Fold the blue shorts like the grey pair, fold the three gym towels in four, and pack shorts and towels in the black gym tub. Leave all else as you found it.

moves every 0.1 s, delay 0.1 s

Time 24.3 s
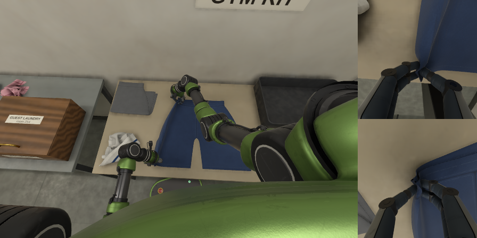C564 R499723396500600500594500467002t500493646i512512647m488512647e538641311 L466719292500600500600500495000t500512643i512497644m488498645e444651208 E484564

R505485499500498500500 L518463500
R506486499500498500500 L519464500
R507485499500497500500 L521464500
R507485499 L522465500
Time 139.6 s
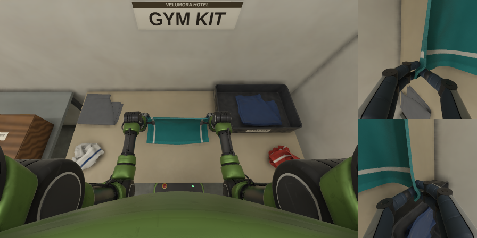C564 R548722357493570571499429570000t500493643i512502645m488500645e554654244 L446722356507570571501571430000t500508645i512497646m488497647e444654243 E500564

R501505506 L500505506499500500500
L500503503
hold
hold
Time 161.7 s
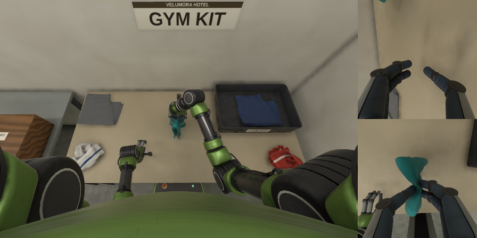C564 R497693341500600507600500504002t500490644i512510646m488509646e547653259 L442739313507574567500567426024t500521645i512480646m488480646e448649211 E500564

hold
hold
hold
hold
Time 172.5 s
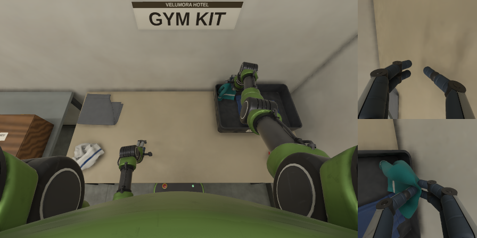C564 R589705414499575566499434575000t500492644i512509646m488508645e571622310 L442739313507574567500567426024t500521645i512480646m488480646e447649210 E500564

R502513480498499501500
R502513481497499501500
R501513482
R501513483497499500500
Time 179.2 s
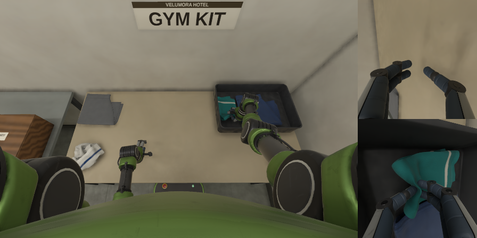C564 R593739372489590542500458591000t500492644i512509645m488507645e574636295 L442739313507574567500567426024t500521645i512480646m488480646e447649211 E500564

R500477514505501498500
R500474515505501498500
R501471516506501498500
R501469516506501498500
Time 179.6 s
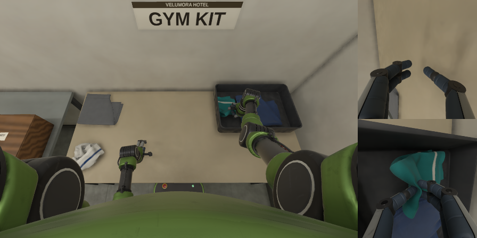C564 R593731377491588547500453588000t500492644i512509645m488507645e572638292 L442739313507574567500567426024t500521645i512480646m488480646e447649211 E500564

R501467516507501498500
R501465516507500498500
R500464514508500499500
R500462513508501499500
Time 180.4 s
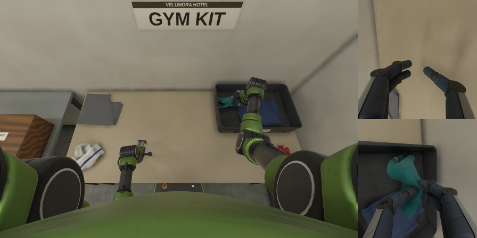C564 R593708388495579561500439579000t500492644i512509645m488507645e569642286 L442739313507574567500567426024t500521645i512480646m488480646e447649211 E500564

R495458505508500498500
R494455504508500499500
R493454503508500499500
R492455501508501499500
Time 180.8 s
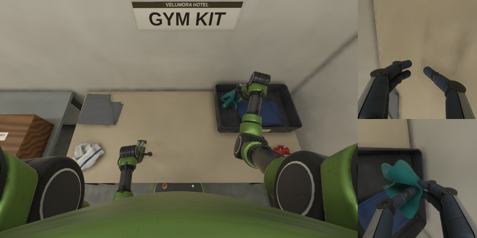C564 R592693390497573568499432573000t500492643i512509646m488508645e567644283 L442739313507574567500567426024t500521645i512480646m488480646e447649211 E500564

R490457499508501498500
R489461496507501499500
R487465494506501499500
R485472492504501501500
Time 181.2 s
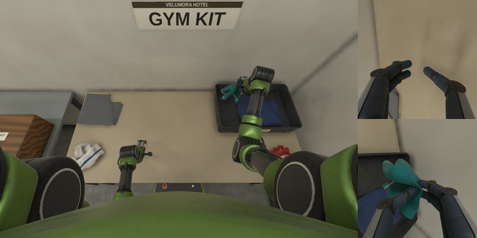C564 R589678391499567574499426567000t500492643i512509646m488508645e565646280 L442739313507574567500567426024t500521645i512480646m488480646e447649211 E500564

R482479491503501501500
R477485491502502503500
R472488490501504505500
R467489490501505507500
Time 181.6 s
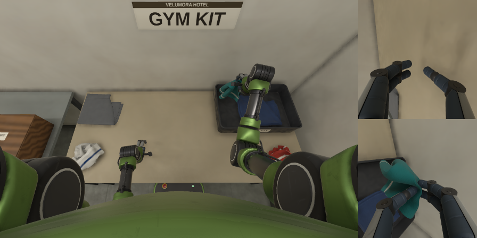C564 R583670388499564577502423564000t500492643i512509646m488508645e563647277 L442739313507574567500567426024t500521645i512480646m488480646e447649211 E500564

R466491490500506508500
R475494493500504506500
R486496496
hold
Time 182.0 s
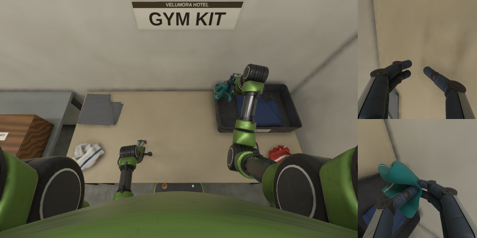C564 R573667385499564577512424564000t500492643i512509646m488508645e560648274 L442739313507574567500567426024t500521645i512480646m488480646e447649211 E500564

hold
hold
hold
hold
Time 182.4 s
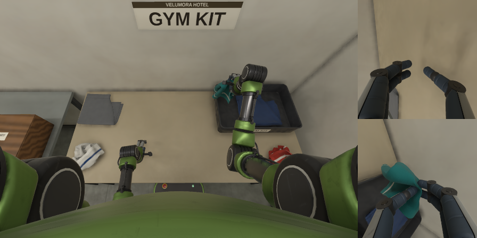C564 R572667385499564577513424564000t500492643i512509646m488508645e560649274 L442739313507574567500567426024t500521645i512480646m488480646e447649211 E500564

hold
hold
R485499495499504504500
R470498491498507507500
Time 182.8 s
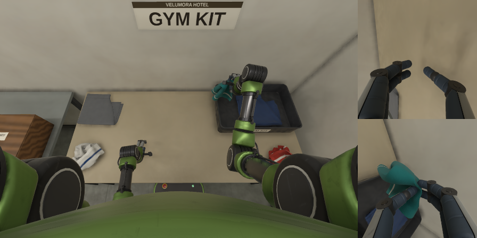C564 R572667385499564577513424564000t500492643i512509646m488508645e560649274 L442739313507574567500567426024t500521645i512480646m488480646e448649211 E500564

R458498486497510510500
R455499484496510511500
R455500482495510512500
R456502482495510512500
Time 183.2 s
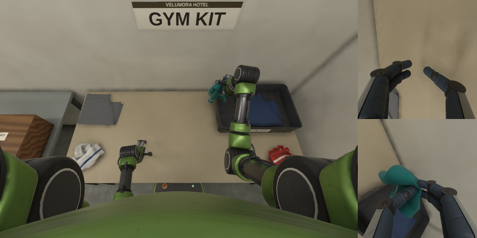C564 R560667381500566575526428564000t500492643i512508646m488509645e557650271 L442739313507574567500567426024t500521645i512480646m488480646e447649211 E500564

R459504481494511511500
R462505481493511510500
R464506481492511510500
R465506481492511510500
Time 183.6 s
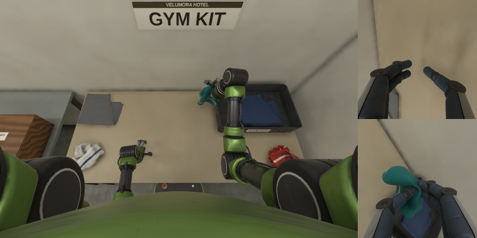C564 R546668375500572570543437564000t500492643i512508645m488509645e554651268 L442739313507574567500567426024t500521645i512480646m488480646e448649211 E500564

R464507480492512510500
R464507479492513510500
R463507478492514510500
R463507478492515511500
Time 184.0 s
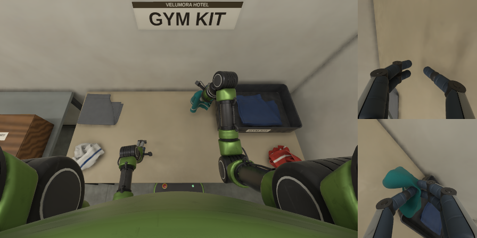C564 R535671370501577563557447563000t500492643i512508645m488509645e552651266 L442739313507574567500567426024t500521645i512480646m488480646e448649211 E500564

R463506477491516511500
R464506476490516511500
R465506475489516510500
R467505475489516510500m500477488
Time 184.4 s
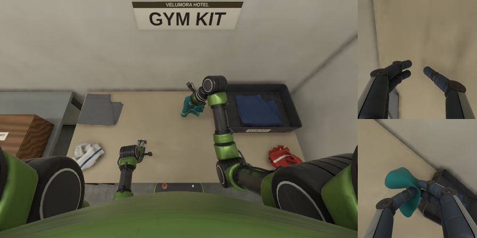C564 R521674361502584553575463555000t500492643i512507645m488509646e550652263 L442739313507574567500567426024t500521645i512480646m488480646e448649211 E500564

R470504476489516510500
R473503478489515510500
R476502480489515509500
R480502482489514508500
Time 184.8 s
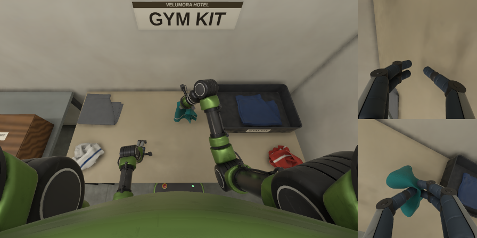C564 R510676353501591541588479543000t500492643i512507645m488509646e549652260 L442739313507574567500567426024t500521645i512480646m488480646e448649211 E500564

R483504483489514507500
R486507484488513506500
R487511484488513505500
R489514484487512504500
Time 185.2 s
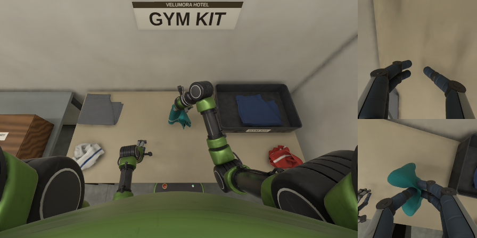C564 R504677348500595530594490532000t500492643i512507645m488509646e548652260 L442739313507574567500567426024t500521645i512480646m488480646e448649211 E500564

R490517485487511503500
R492518486487510502500
R493518487488509501500
R494517488489508501500
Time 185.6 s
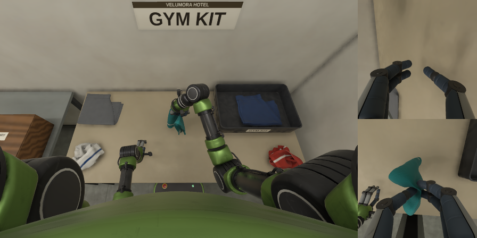C564 R500683342499599514598499518000t500492643i512507645m488509646e548652260 L442739313507574567500567426024t500521645i512480646m488480646e448649211 E500564

R495516488490507500500
R496515489491507500500
R497514491492507500500
R498512492493506500500
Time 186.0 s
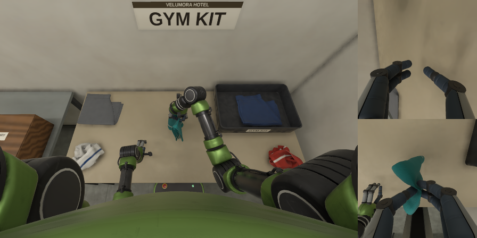C564 R498688338499600502599500510000t500492643i512507645m488509646e547652260 L442739313507574567500567426024t500521645i512480646m488480646e448649211 E500564

R499510493494505500500
R499508494494504500500
R499507495495504500500
R500506496496503499500
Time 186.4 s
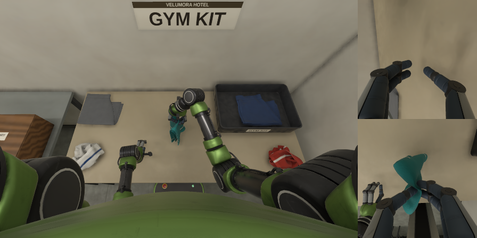C564 R497693335500600493600501503000t500492643i512507645m488509646e547652260 L442739313507574567500567426024t500521645i512480646m488480646e448649211 E500564

hold
hold
R500500499
hold
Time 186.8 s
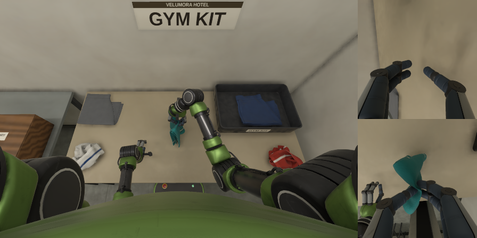C564 R497695334500599490600500500000t500492643i512507645m488509646e547652261 L442739313507574567500567426024t500521645i512480646m488480646e448649211 E500564

hold
hold
hold
R501499499
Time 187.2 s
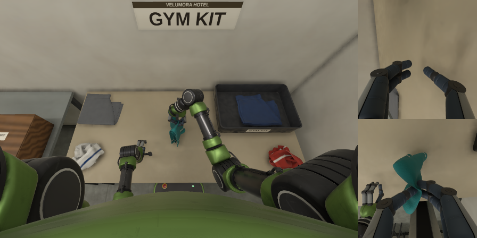C564 R497695334500599490600500500000t500492643i512507645m488509646e547652261 L442739313507574567500567426024t500521645i512480646m488480646e448649211 E500564

R502500499
hold
hold
hold
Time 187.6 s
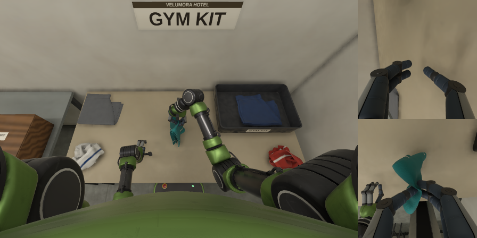C564 R497695334500599490600500500000t500492643i512507645m488509646e547652261 L442739313507574567500567426024t500521645i512480646m488480646e448649211 E500564

R500499499
hold
hold
hold
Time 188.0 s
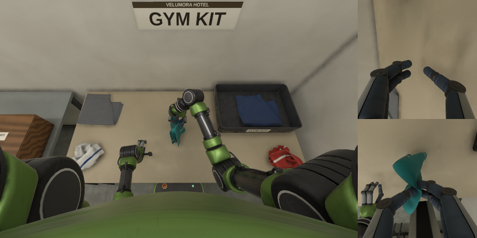C564 R497695334500599490600500500000t500492643i512507645m488509646e547652261 L442739313507574567500567426024t500521645i512480646m488480646e448649211 E500564

hold
hold
hold
hold
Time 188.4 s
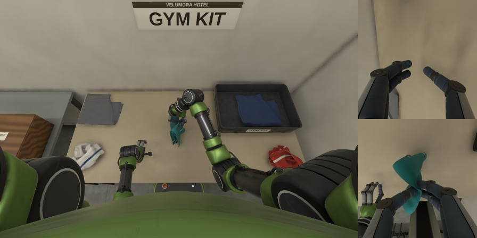C564 R497695334500599490600500500000t500492643i512507645m488509646e547652261 L442739313507574567500567426024t500521645i512480646m488480646e448649211 E500564

hold
hold
hold
hold
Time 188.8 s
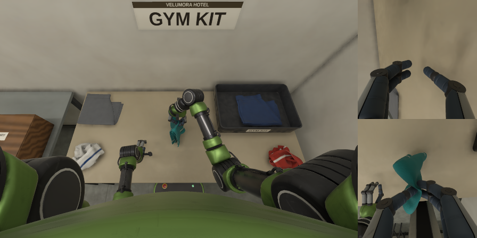C564 R497695334500599490600500500000t500492643i512507645m488509646e547652261 L442739313507574567500567426024t500521645i512480646m488480646e448649211 E500564

hold
hold
hold
hold
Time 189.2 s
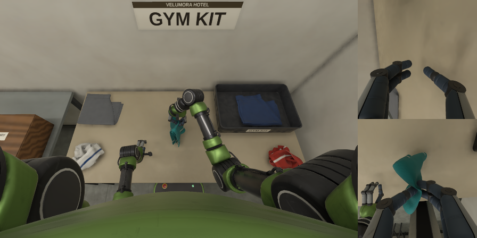C564 R497695334500599490600500500000t500492643i512507645m488509646e547652261 L442739313507574567500567426024t500521645i512480646m488480646e448649211 E500564

hold
R501502499
R501506498
R501512498
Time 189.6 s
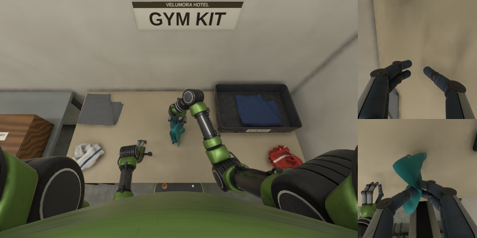C564 R497695334500599490600500500000t500492643i512507645m488509646e547652261 L442739313507574567500567426024t500521645i512480646m488480646e448649211 E500564

R500516497
R500519497
R500520497
R501520497
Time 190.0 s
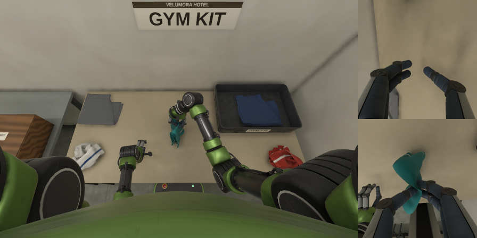C564 R497701334500599490600500500000t500492643i512507645m488509646e547652260 L442739313507574567500567426024t500521645i512480646m488480646e448649211 E500564

R501520497
R501520497
R501520496501500501500
R500520496
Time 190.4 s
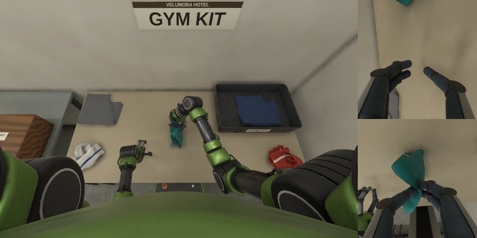C564 R497708333500599490600500500000t500492643i512507645m488509646e547653259 L442739313507574567500567426024t500521645i512480646m488480646e448649211 E500564

R500520496
R500516497501501500500
R500512497
hold
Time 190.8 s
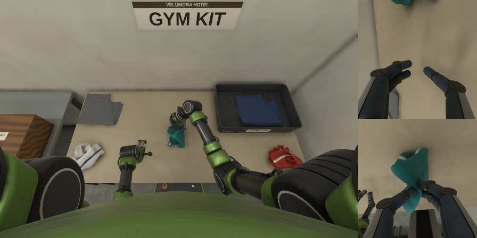C564 R497715332500600491600500500000t500492643i512507645m488509646e548653258 L442739313507574567500567426024t500521645i512480646m488480646e448649211 E500564

hold
R501500499
hold
hold
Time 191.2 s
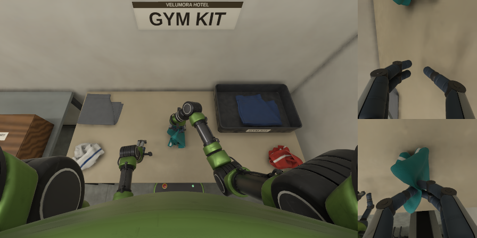C564 R497716332500600491600500500000t500492643i512507645m488509646e548653258 L442739313507574567500567426024t500521645i512480646m488480646e448649211 E500564

hold
R500499499
hold
hold
hold
